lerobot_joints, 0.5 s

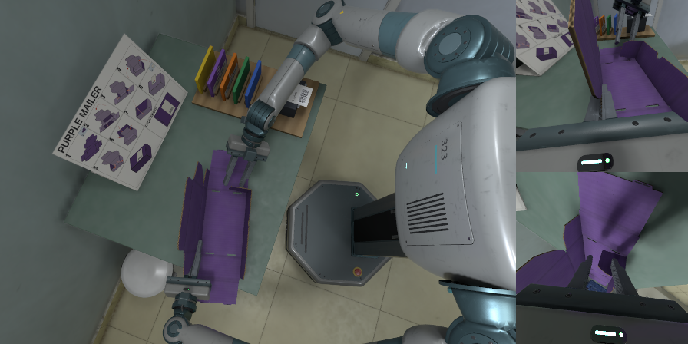R joints 32 46 -68 110 52 -37 -42, 525 -90 68, 31 64 -70, -91 1 -40, 44. L joints 33 25 -36 55 106 -74 -98, 626 121 46, -1 -91 -42, -100 1 1, 2. Torso joints 888. Base. Camera 423 118 1055, 2 -24 -97, -100 -7 -1
{"right_j1.pos": 32.2, "right_j2.pos": 46.1, "right_j3.pos": -67.8, "right_j4.pos": 110.1, "right_j5.pos": 52.3, "right_j6.pos": -36.5, "right_j7.pos": -42.3, "right_grip.pos": 35, "left_j1.pos": 32.7, "left_j2.pos": 24.7, "left_j3.pos": -35.6, "left_j4.pos": 55.5, "left_j5.pos": 105.9, "left_j6.pos": -74.1, "left_j7.pos": -98.0, "left_grip.pos": 2, "t1.pos": 888.3, "forward.pos": 0.0, "left.pos": 0.0, "turn_left.pos": 0.0}

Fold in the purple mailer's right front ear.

{"right_j1.pos": 27.9, "right_j2.pos": 39.7, "right_j3.pos": -66.5, "right_j4.pos": 112.3, "right_j5.pos": 41.0, "right_j6.pos": -41.2, "right_j7.pos": -34.7, "right_grip.pos": 35, "left_j1.pos": 32.7, "left_j2.pos": 24.7, "left_j3.pos": -35.7, "left_j4.pos": 55.8, "left_j5.pos": 105.8, "left_j6.pos": -73.8, "left_j7.pos": -98.0, "left_grip.pos": 0, "t1.pos": 888.3, "forward.pos": 0.0, "left.pos": 0.0, "turn_left.pos": 0.0}
